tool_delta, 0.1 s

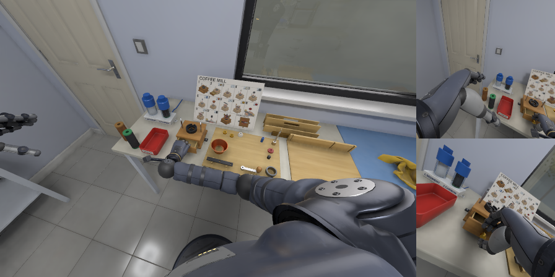R -151 607 444, -2 90 44, 21 -43 88, 26, tips 15 26 124, 21 68 125, 3 67 125, -13 68 122, -27 70 109. L -470 271 251, 53 65 54, 50 28 -82, 96, tips 15 12 123, 21 -106 124, 4 -106 125, -13 -107 122, -28 -104 102. Base. Head -24 49. Camera 672, 0 75 66, 100 0 0

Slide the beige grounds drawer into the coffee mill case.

R494480502488488502501t500500500i500500500m500499500l500500500 L500500500 B500500500
